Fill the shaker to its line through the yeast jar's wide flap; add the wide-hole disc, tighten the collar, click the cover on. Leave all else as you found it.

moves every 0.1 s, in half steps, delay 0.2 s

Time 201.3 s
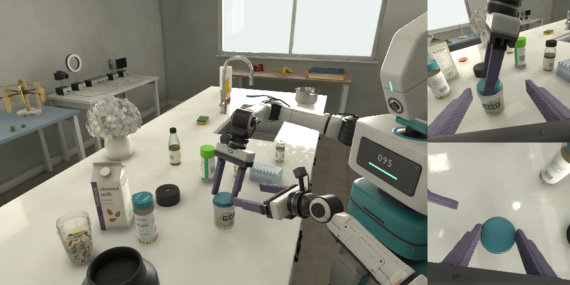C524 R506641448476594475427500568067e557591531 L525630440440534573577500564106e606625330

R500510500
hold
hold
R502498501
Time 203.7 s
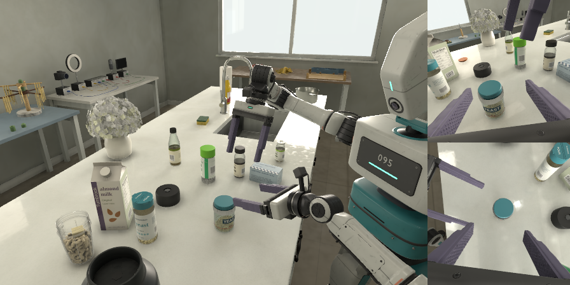C524 R523609463478594474423500564098e566581541 L525630440440534573577500564106e606625330

hold
hold
hold
hold
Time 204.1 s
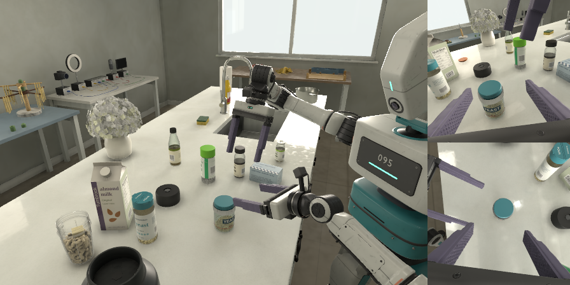C524 R523609463478594474423500564098e566581541 L525630440440534573577500564106e606625330

done
